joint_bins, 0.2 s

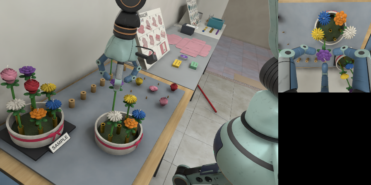R joints -24 16 105 -5 50 -32, 414 185 193, 1 0 -100, 52 86 1, 50, tips 0 -33 134, 28 17 134, -29 17 134. Torso joints 249. Base. Camera 186 638 512, 26 -79 -55, -89 -42 18

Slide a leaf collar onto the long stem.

131 124 122 129 138 126 89 128 129 127 128 128 128 129 127 128 128 128 128 128
